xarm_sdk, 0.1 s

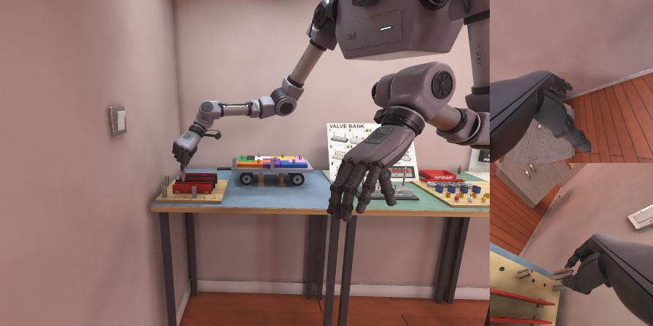R 535 -436 128, 31 -13 -94, 61 79 9, 3, tips 14 33 124, 21 58 126, 5 44 63, -12 42 56, -28 40 51. L 340 301 222, -1 9 -100, -100 4 2, 96, tips 15 12 123, 26 -105 124, 5 -106 125, -16 -106 122, -40 -102 103. Base. Camera 702 661 415, -35 -90 -24, -93 36 0
right.set_servo_cartesian([534.9, -435.9, 128.1, 174.6, 19.3, 140.8])
right.set_gripper_position(28)
right.move_thumb(14.1, 32.8, 124.3)
right.move_index(21.3, 57.5, 125.6)
right.move_middle(5.0, 44.4, 63.4)
right.move_ring(-11.7, 42.1, 56.0)
right.move_little(-27.6, 39.7, 51.1)
left.set_servo_cartesian([340.1, 300.9, 222.2, 179.0, 5.2, -92.5])
left.set_gripper_position(850)
left.move_thumb(15.0, 12.0, 123.1)
left.move_index(25.9, -105.4, 124.4)
left.move_middle(5.0, -106.2, 125.3)
left.move_ring(-16.1, -106.3, 121.7)
left.move_little(-39.7, -102.0, 103.2)
base.move(0.0, 0.0, 0.0)

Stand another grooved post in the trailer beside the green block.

right.set_servo_cartesian([533.7, -437.1, 128.6, 174.6, 19.3, 140.0])
right.set_gripper_position(0)
right.move_thumb(15.5, 40.4, 121.5)
right.move_index(20.4, 48.8, 122.6)
right.move_middle(5.0, 44.5, 63.4)
right.move_ring(-11.6, 42.1, 55.9)
right.move_little(-27.3, 39.4, 51.5)
left.set_servo_cartesian([340.0, 300.8, 222.2, 179.0, 5.2, -92.5])
